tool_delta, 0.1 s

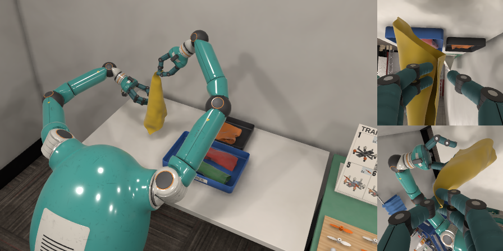R -80 809 1332, -65 75 15, 59 62 -52, 0, tips 0 -4 145, 12 2 147, -12 0 146. L -143 1000 1399, 82 39 -42, 46 -1 89, 20, tips 0 19 145, 12 -18 147, -12 -18 147. Base. Camera 1163, 3 64 77, 100 -5 0

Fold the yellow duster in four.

R500500500500500500500t500525484i500478487m500481489 L499501503t500500500i500500500m500500500 B500500500
